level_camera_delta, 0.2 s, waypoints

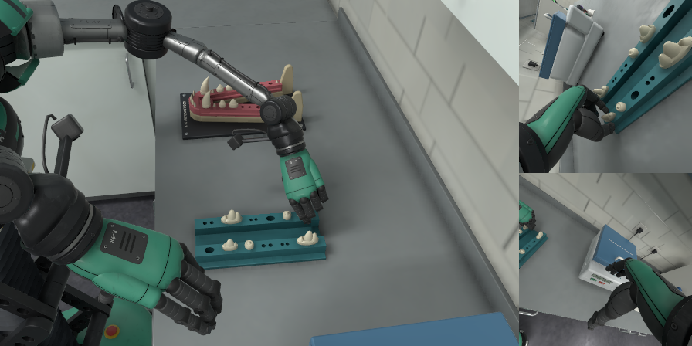R -100 477 275, 0 100 0, 100 0 -4, 96, tips 15 -12 123, 21 106 124, 4 106 125, -13 107 122, -28 104 102. L 117 757 640, 34 94 3, -11 1 99, 11, tips 15 -29 125, 15 -66 126, 6 -44 74, -10 -40 66, -21 -40 59. Camera 800, 2 71 70, 100 -3 0

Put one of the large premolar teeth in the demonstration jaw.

R500500500500500500500 L500500500500500500491t500494500i500507500m500501500l500500500
